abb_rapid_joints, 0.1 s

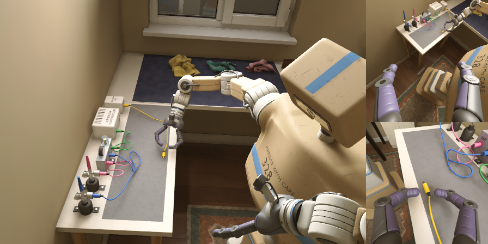R joints -23 67 21 73 -70 33 100, 302 -491 35, 47 64 -61, 81 -59 0, 27, tips 0 -22 130, 0 22 131. L joints 109 41 -41 141 -78 26 -115, 268 87 388, 24 -66 -71, -85 -50 18, 126, tips 0 75 146, 0 -74 147. Torso joints 483. Base. Camera 523 423 945, -24 -74 -63, -96 26 6
T_ROB_R: MoveAbsJ [-23.4,66.8,20.7,73.5,-69.7,33.2,99.8], vmax, fine, tool0;
T_ROB_R: g_MoveTo 27.5;
T_ROB_R: Set_thumb [0.0,-22.3,129.8];
T_ROB_R: Set_index [0.0,21.8,130.8];
T_ROB_L: MoveAbsJ [109.0,41.0,-41.3,141.4,-78.1,26.0,-114.5], vmax, fine, tool0;
T_ROB_L: g_MoveTo 126.1;
T_ROB_L: Set_thumb [0.0,74.6,146.0];
T_ROB_L: Set_index [0.0,-74.1,146.5];
Set_torso [483.1];
Set_base [0.0,0.0,0.0];

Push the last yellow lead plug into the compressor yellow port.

T_ROB_R: MoveAbsJ [-23.5,66.6,21.1,73.9,-69.7,32.8,100.1], vmax, fine, tool0;
T_ROB_R: g_MoveTo 28.1;
T_ROB_R: Set_thumb [0.0,-22.4,129.9];
T_ROB_R: Set_index [0.0,22.4,130.8];
